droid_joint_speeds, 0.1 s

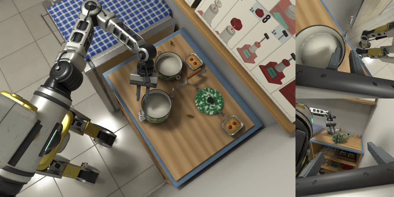R joints -27 34 83 139 -31 91 -54, 180 -271 313, 41 90 -14, 87 -33 37, 110. L joints 105 104 -108 124 -60 68 -64, 307 302 131, 15 -62 -77, -97 -22 -1, 24. Torso joints 412. Base. Camera 451 24 1055, -12 29 -95, 92 38 0

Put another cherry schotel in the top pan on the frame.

[0.00, 0.00, 0.01, 0.00, 0.01, 0.01, 0.00, 0.00, 0.02, 0.03, 0.12, -0.01, 0.05, 0.12, 0.03, 0.78, 0.000, 0.000, 0.000, 0.00]
